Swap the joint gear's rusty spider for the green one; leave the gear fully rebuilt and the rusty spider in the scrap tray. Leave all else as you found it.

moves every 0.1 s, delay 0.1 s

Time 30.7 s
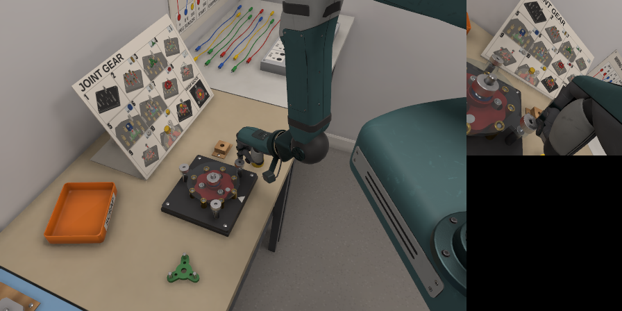C546 R507667404478594524436467570000t522544581i516552626m506543575e533538381

R494500481500496500500
R500500481499497500500i501494498
R505500483499498500500i501493498
R509500487i501492498
R512500493500500500500i501493498
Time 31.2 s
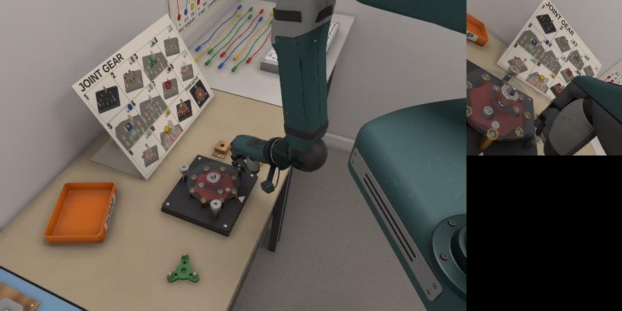C546 R505666396477595523433467566000t522544581i517548625m506543575e529539378

R512500502500502500500i500499500
R512500509500504500500i500501500
R510500513500504500500
R508500515500504500500
R502500516500503500500
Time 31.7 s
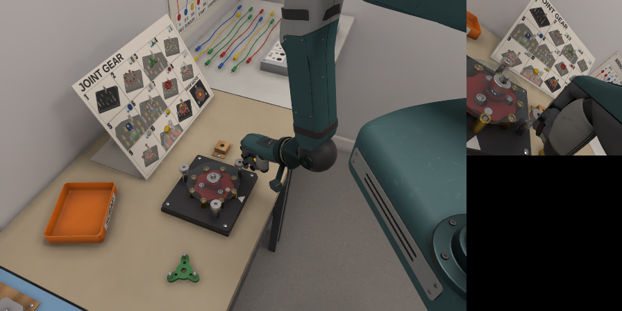C546 R510666399478595524436467570000t522543581i518545623m506543575e532539380

R496500515i500502501
R492499510
R489499505500499500500i499503501
R486500499500497500500i499505502
R484500493500496500500
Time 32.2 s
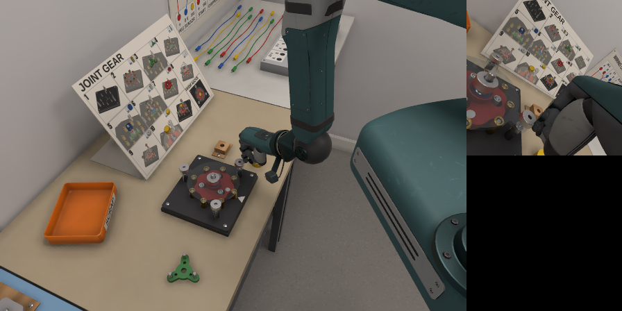C546 R509666404479595524437468571000t521543581i518541622m506543575e533538382

R483500486500496501500i498509503
R481500481500496501500i498508503
R494501498500500499500i499507502 B500500501
hold
B500500500
